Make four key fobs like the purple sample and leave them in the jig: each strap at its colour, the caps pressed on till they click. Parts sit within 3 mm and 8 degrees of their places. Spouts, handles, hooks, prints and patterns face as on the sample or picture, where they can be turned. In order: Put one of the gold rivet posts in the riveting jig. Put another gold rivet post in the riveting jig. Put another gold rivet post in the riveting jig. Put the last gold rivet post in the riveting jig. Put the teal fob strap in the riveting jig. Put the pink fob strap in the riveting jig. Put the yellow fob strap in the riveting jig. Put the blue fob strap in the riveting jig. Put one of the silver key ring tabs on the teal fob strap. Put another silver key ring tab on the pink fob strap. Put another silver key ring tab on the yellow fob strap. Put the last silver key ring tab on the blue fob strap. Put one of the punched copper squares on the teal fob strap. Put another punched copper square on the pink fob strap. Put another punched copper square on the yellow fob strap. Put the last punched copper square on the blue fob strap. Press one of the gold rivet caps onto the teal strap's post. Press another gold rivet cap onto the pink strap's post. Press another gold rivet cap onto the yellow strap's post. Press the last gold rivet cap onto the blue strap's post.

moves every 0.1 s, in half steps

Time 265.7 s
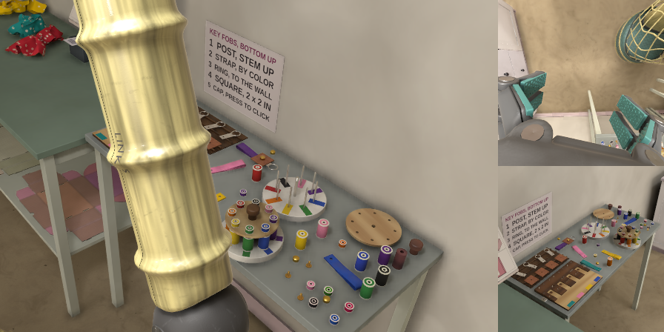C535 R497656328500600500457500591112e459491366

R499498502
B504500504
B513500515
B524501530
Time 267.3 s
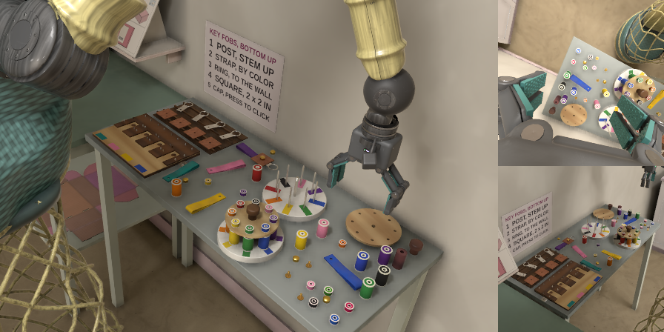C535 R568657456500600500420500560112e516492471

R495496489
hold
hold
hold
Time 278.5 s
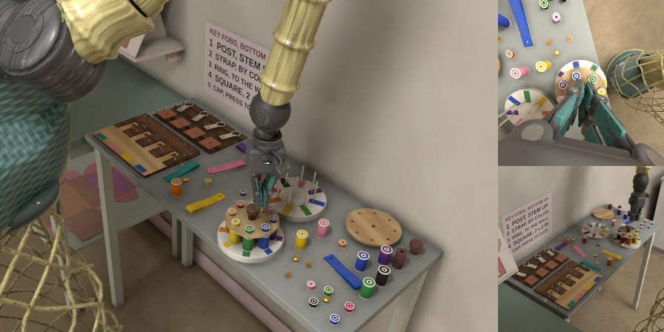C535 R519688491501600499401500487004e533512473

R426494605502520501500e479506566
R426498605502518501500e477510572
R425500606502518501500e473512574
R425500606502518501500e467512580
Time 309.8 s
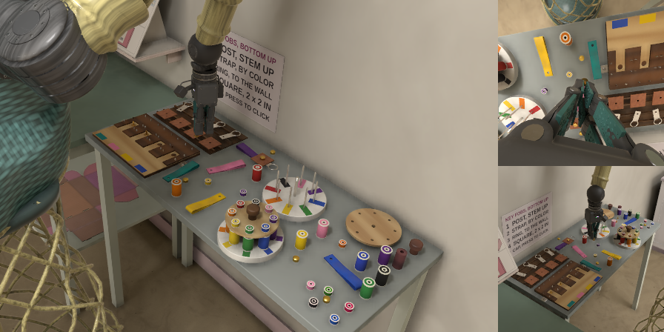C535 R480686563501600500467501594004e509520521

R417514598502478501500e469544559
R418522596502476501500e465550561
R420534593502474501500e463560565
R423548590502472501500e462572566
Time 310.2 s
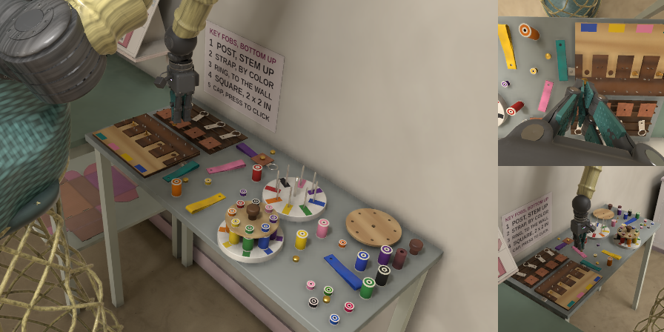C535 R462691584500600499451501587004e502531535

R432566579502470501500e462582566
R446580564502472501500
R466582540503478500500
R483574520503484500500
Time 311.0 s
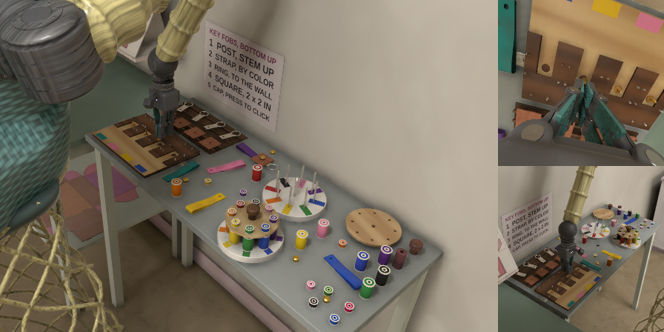C535 R449714599500600500431500572004e495557550

hold
hold
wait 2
R501502498
hold
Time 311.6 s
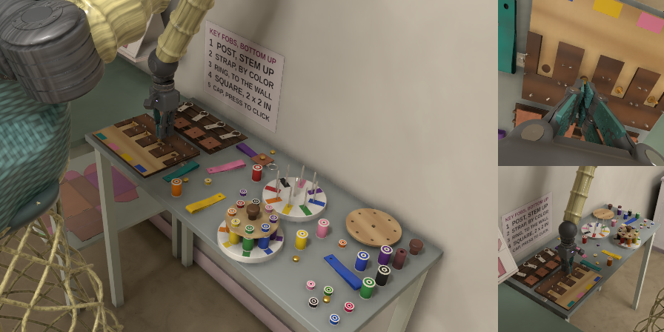C535 R449715599500600500431500572004e495557550

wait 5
R500500500
R500504500
R500510500e491502506
R499512502e490504507
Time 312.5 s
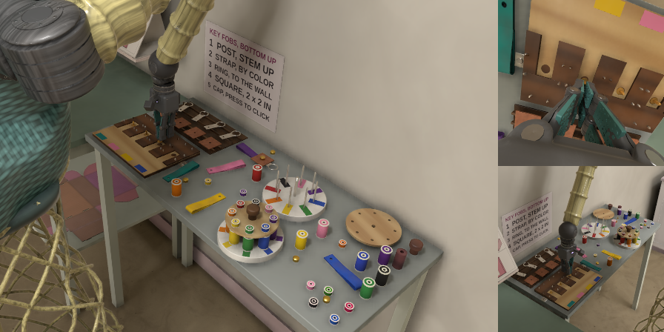C535 R449716598500600500431500572004e494557550

R499510502e494506505
R500510500e498508503
R502510501e498508503
R502510501e498508503
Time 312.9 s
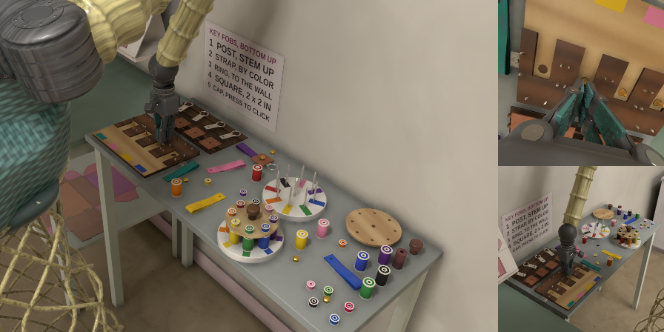C535 R449718599500600500431500572004e493559551

R500508500e499506502
Re499504502
R500500500
hold
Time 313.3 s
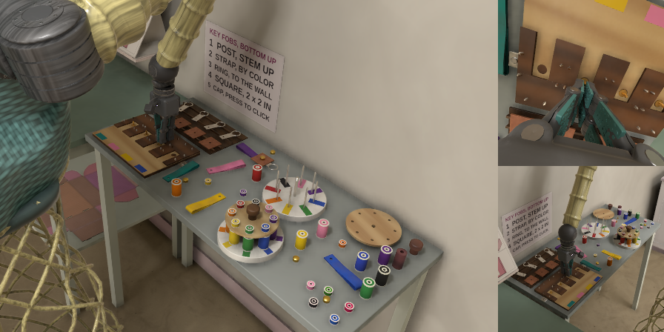C535 R449719599500600500431500572004e493560551

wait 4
R500500500500500500510
R500500500501500498507
hold
R498500499500500500500
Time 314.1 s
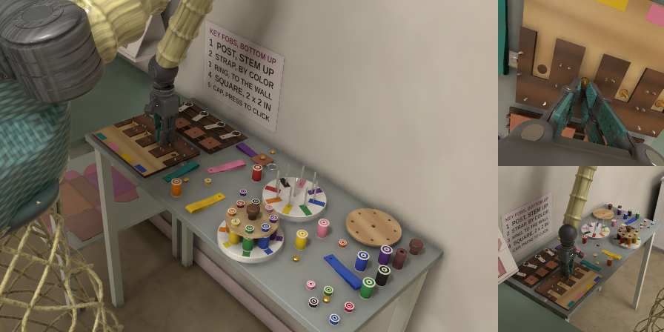C535 R449719599500600500431500572013e492559552

hold
hold
R500488500
R500474500500502500500
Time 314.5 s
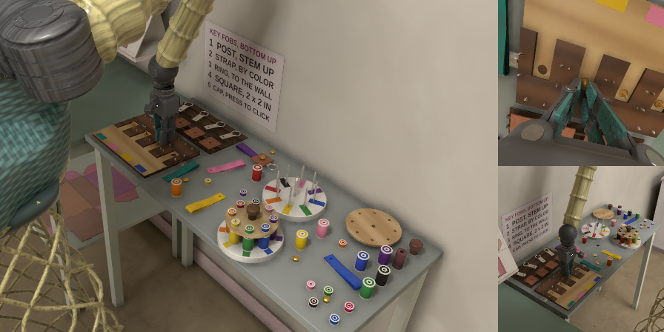C535 R449718599500600500431500572013e493559551

R503452500500516500500
R509434491500532500500
R525416479500550500500e506412468
R544408463500566500500e507398456
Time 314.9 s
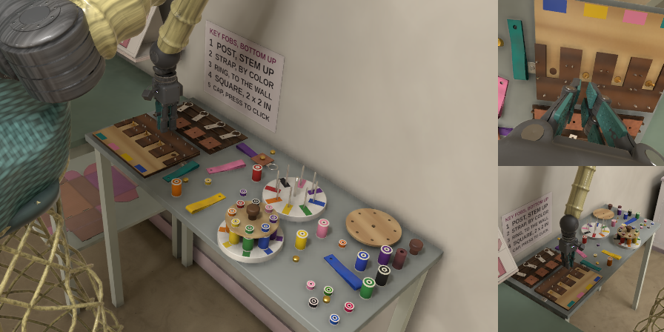C535 R452705596500600500449500586013e494546547

R566418444500574500500e517400446
R582434431500576500500e522410442
R592452424500572500500e524426443
R596468419497570500500e526440444
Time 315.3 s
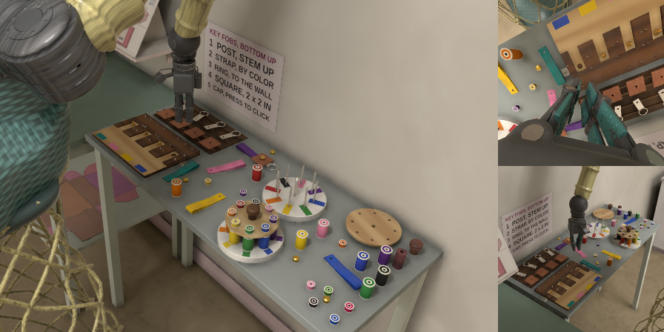C535 R466691585500600501494499600013e497526535

R597480417497566500500e525452449
R599486419498562499500e528462451
R600492417498560499500e529470454
R600498417498558499500e532478456
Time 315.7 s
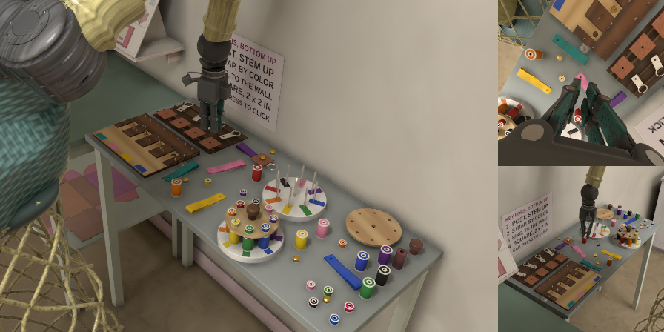C535 R489687565500600500546500589013e503517524

R600500417498558499500e536482454
R597500417500556500500e541486451
R598500416498556499500e543490447
R600498417498556499500e545492441
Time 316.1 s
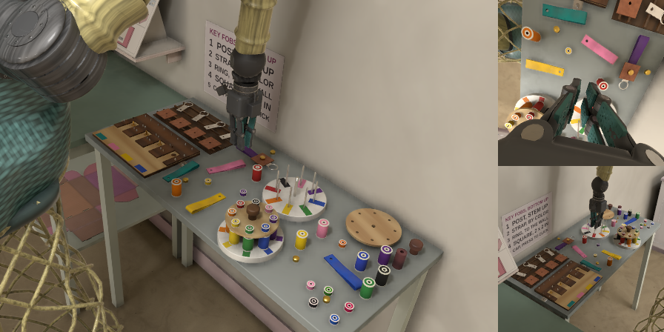C535 R508687549499600501576500566013e512514513

R599500419498556499500e549496436
R598500416498558499500
R598500416498556499500
R600500417500556497500
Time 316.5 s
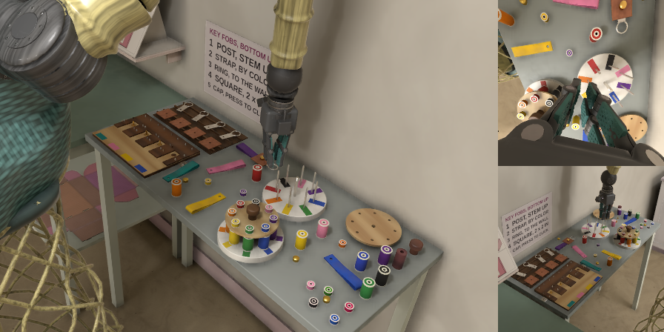C535 R529687531499600500596501528013e525514496

R597500417500558497500e543504427
R596502419498558499500e541508426
R596506419498558499500e541514426
R597510417500560500500e544520419
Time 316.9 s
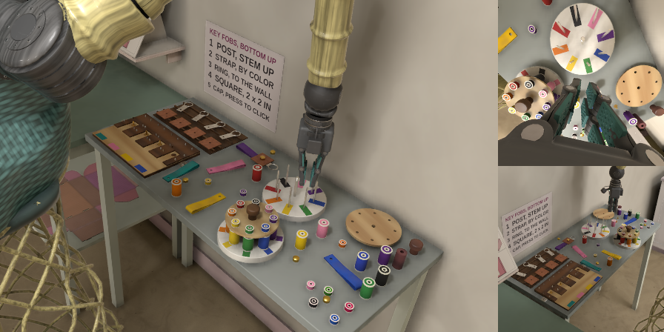C535 R553688511500600500598500480013e535516478

R599516419501564498500e544528416
R595524421498566499500e544538416
R588538423498568499500e543548427
R578548433498566499500e541556443
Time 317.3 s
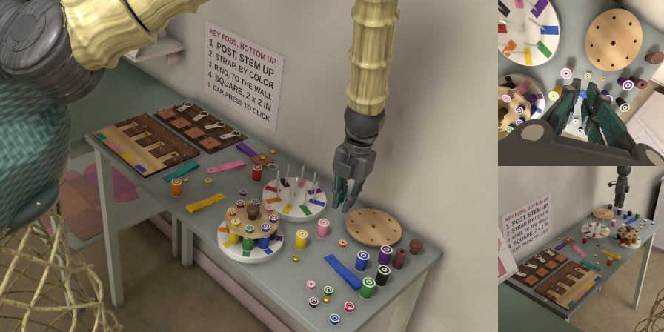C535 R572692496499600500581501441013e545524459

R558558451498558499500e534556470
R536558471500546497500e527556490
R514546488500530497500e516540505
R501528498500514497500e509524511
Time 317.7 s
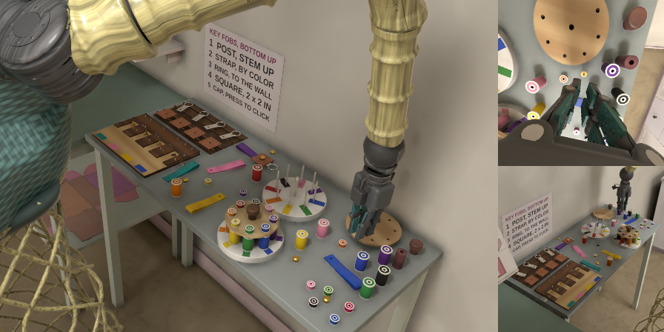C535 R583705486499600500550501413013e551536454

R496510502e503510512
Re500502507
R500500500500500500500
R500500500
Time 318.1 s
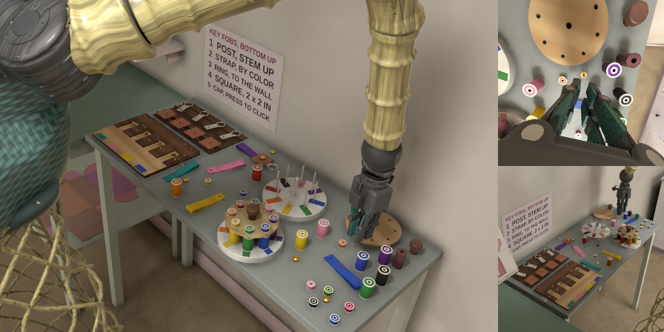C535 R583706487500600500548500412013e551537455

hold
hold
hold
R496498502
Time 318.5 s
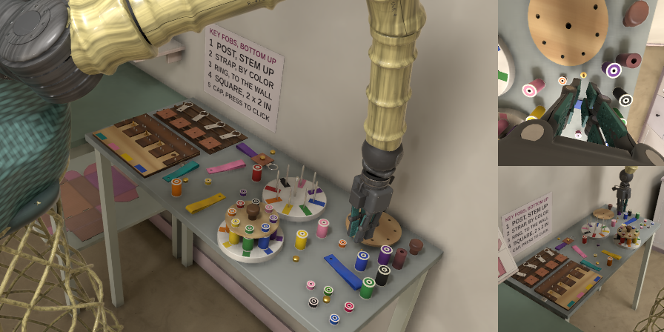C535 R583707487500600500548500412013e551537455

R496498502
hold
hold
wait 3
R499508502
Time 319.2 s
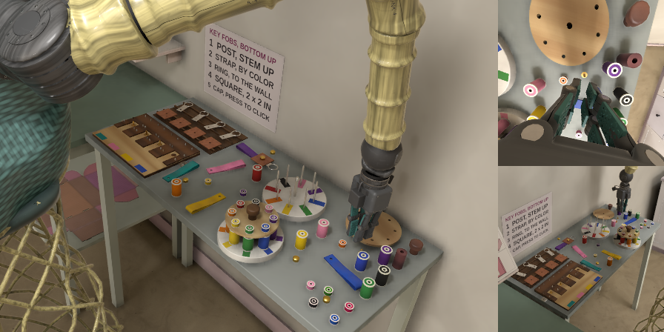C535 R583706487500600500548500412013e551537455

R497518500
R498534499
R500544500
R498548499
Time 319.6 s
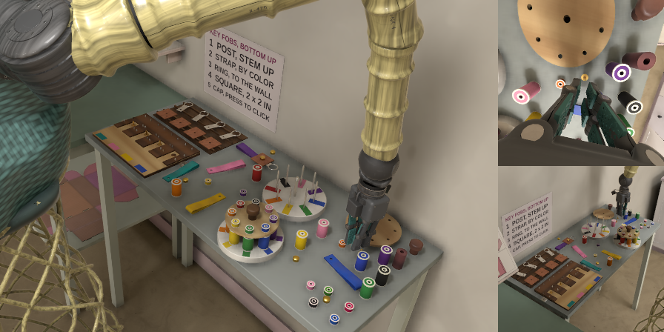C535 R583715487500600500548500412013e553543457

R499544502
R500532500
R497520500
R497508500
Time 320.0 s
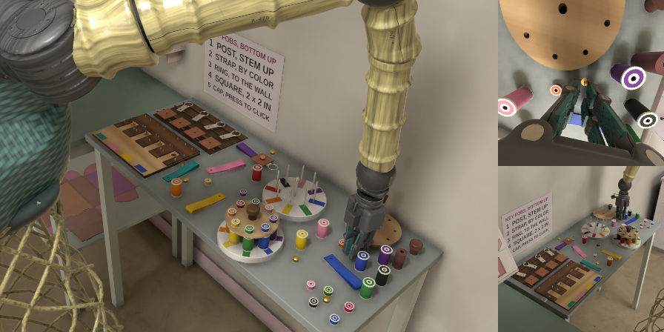C535 R583721487500600500548500412013e555550459

hold
hold
R500498500500500500487
hold
hold
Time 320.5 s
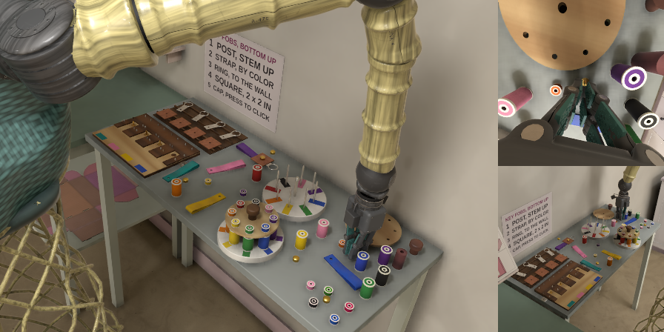C535 R583721487500600500548500412008e555550459

hold
hold
hold
R497488500
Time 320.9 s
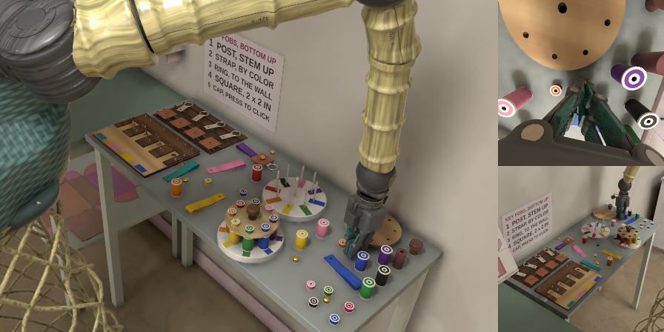C535 R583721487500600500548500412004e555550459

R497474500
R495454504e486458502
R489436509500498500500e480442503
R471420523498496499500e472426512
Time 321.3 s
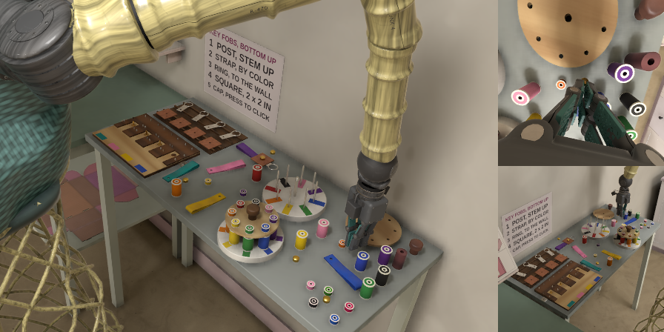C535 R582712487500600501549501413004e552542459

R447414538497494500500e462418525
R425424552499494502500e454422553
R409440565499494502500e448432571
R401458571500494500500e448448581
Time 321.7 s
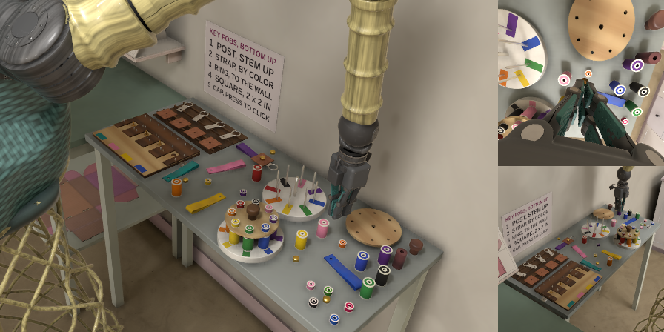C535 R570698496500600500552500414004e543525469

R399472575500494500500e450460582
R396480575500494500500
R396488575499494502500
R395494577
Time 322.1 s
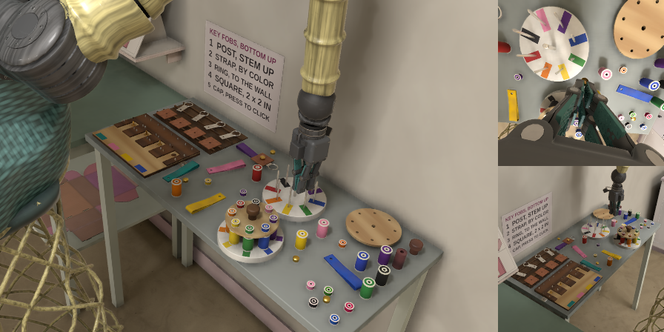C535 R546692513501600500556499417004e530518490

R395498577502496501500
R395498577502494501500
R396498575
R396498575502496501500
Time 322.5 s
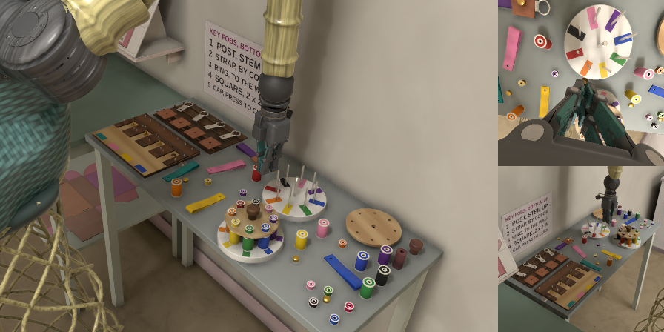C535 R523692530500600500559499419004e514516512

R396500575502496501500
R396500575500494500500
R396500575
R396500575502496501500e426502555
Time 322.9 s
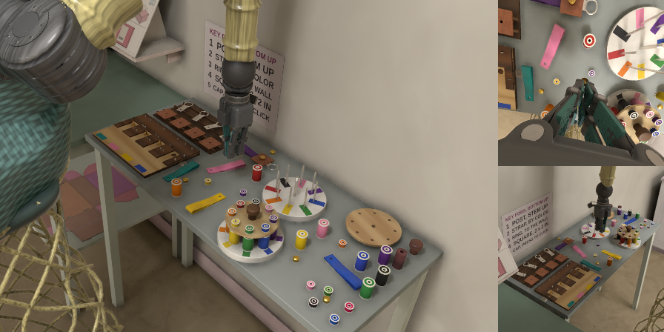C535 R501692546501600500562499421004e495515529

R394502574502494501500e434506546
R397508574e430512548
R396514575500496503500
R398522576500494503500
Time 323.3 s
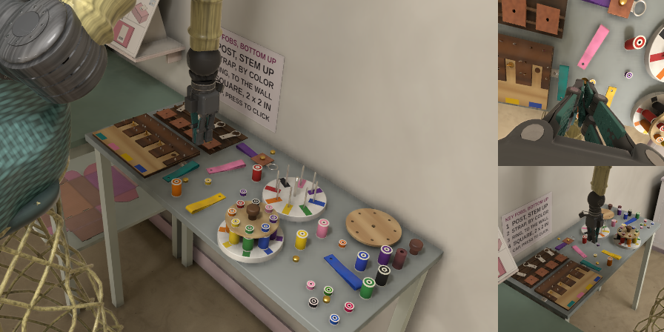C535 R478694562500600500564500423004e480518540

R401530571500494500500e438536549
R410546566500494500500e442550552
R422560557502494501500e451562551
R446566540503494500500e460564545
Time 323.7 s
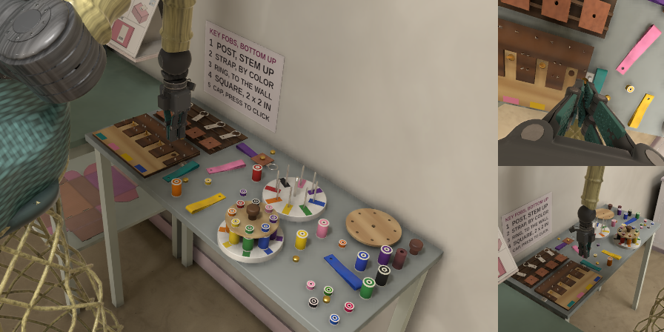C535 R459703576500600499568499426004e468528551

R469564522503496500500e465562539
R489546509e477542525
R496530502e484528515
R500514500e493512507
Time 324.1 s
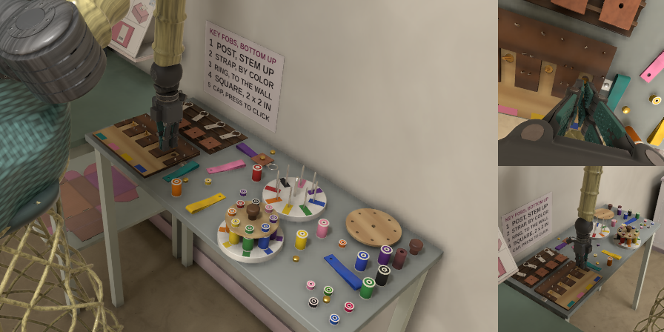C535 R454713579500600500569500427004e463538557

Re496504502
R501498498500498500500
hold
hold
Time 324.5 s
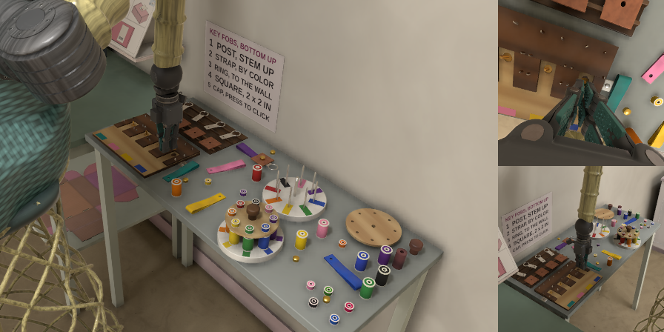C535 R454714579500600500569500428004e463539557

R500500500
hold
R502502501
R503502500
hold
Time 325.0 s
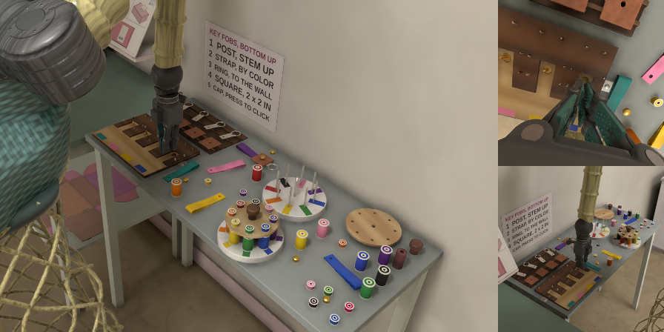C535 R455715579500600500569500428004e463539557

hold
hold
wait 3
R498502499
R498504499
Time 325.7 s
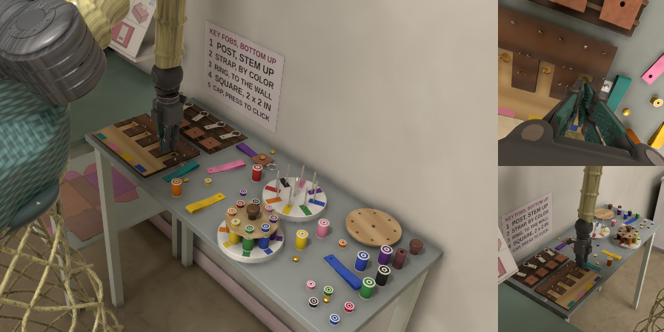C535 R455715579500600500569500428004e463539557

R500506497
R500508497
R500510497
R500510497
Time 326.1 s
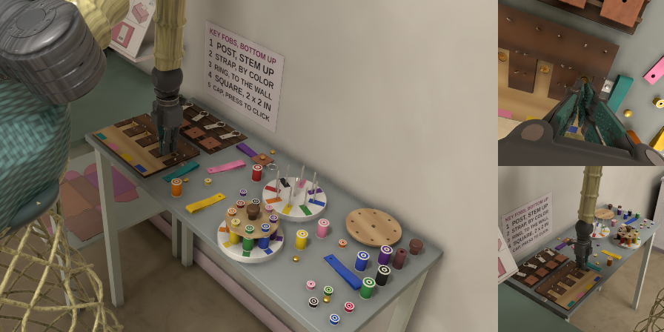C535 R455716578500600500569500428004e462541558

R498508499
R498508499
R498508499
R500508500
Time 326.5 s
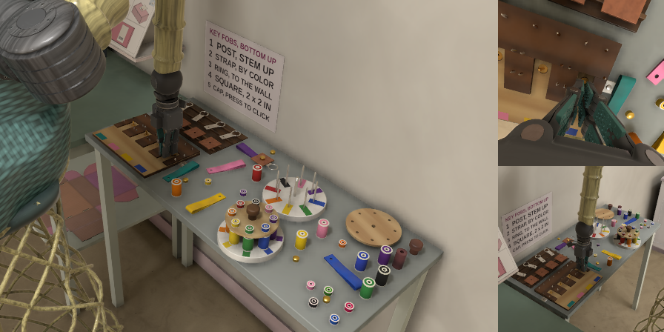C535 R454718578500600500569500428004e461542559

R500506500
hold
hold
hold
R500500500500500500510
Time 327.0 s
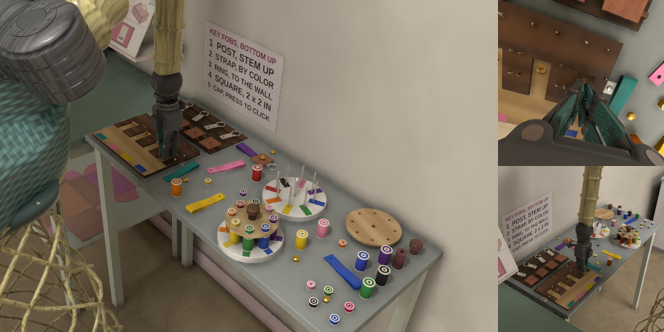C535 R454719578500600500569500428004e461543559

R500500500500500500507
hold
hold
hold
hold
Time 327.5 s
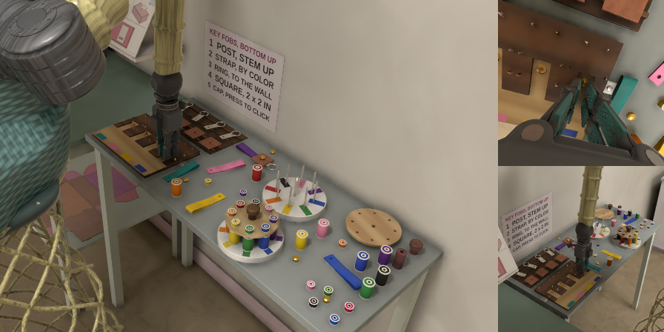C535 R454719578500600500569500428013e461543559

R500490500
R500480500500500500510
R502470497
R507468487500498500517
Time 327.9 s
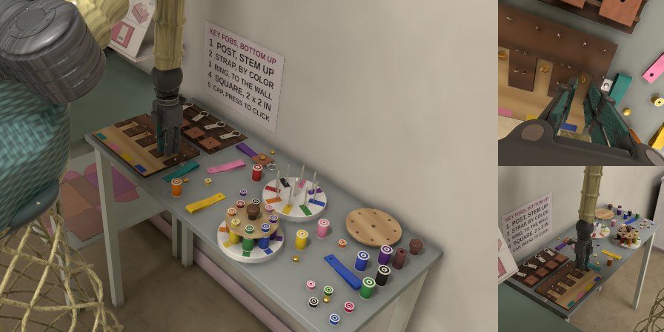C535 R455715577500600500570500428026e462540558

R526470464500496500500
R544476440500494500500
R547490435500494500500
R541504443500494500500
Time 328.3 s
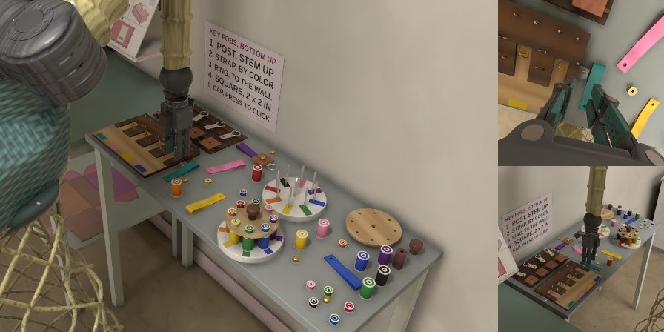C535 R463711566500600501572500431031e462534555

R526514464
R512516484
R504512495
hold
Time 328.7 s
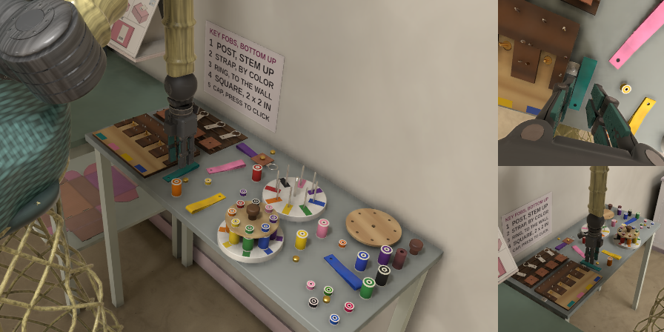C535 R466714562500600500573500432031e461536557

hold
hold
hold
hold
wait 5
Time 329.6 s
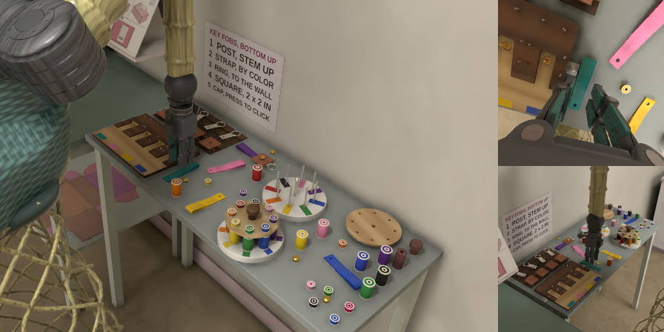C535 R466714562500600500573500432031e461536557

Re514502498
R498504499
R498512499
R497524500
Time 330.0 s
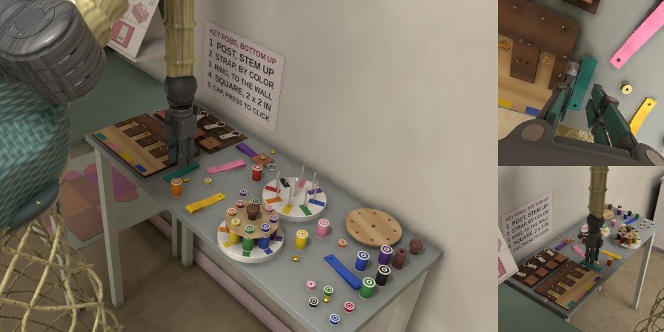C535 R466715562500600500573500432031e462537557

R497532500
R497534500
R499524502
R498514499
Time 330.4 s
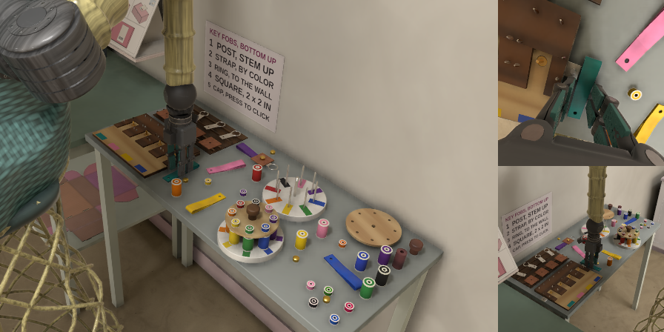C535 R465721563500600500573500432031e461544560

hold
hold
hold
R500500500500500500495
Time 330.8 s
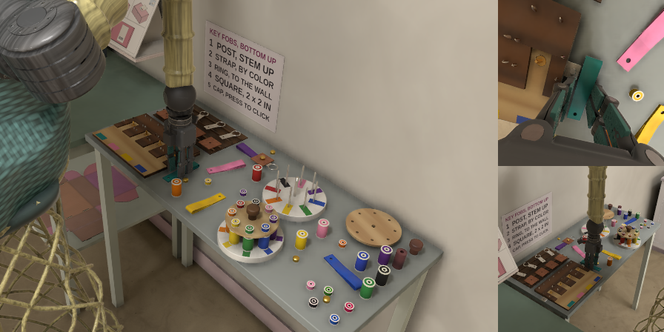C535 R465722562500600500573500432031e460544560

hold
hold
R500500500500500500497
hold
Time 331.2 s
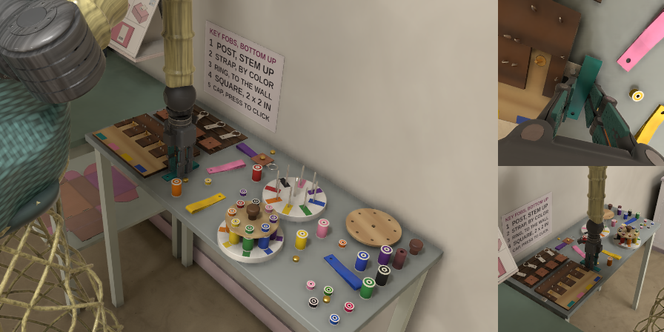C535 R465722562500600500573500432026e460544560

R500500500500500500496
R500500500500500500509
R500500500500500500490
R500500500500500500509
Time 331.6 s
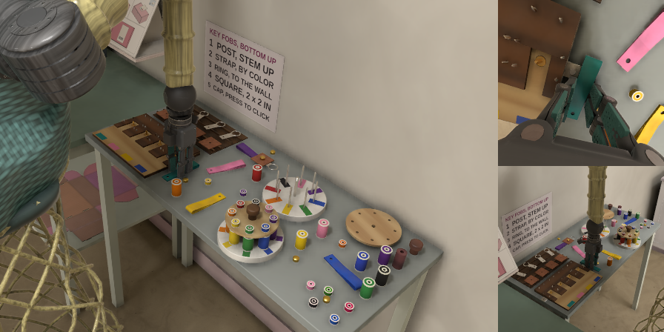C535 R465722562500600500573500432026e460544560

hold
hold
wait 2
R500490500
R500480500500498500500
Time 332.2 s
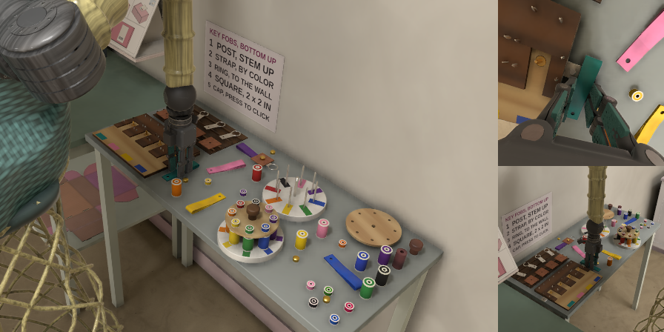C535 R465721562500600500573500432026e460544560

R497470500500486500500
R492464504500470500500
R484464515499452502500
R477468525497438500500
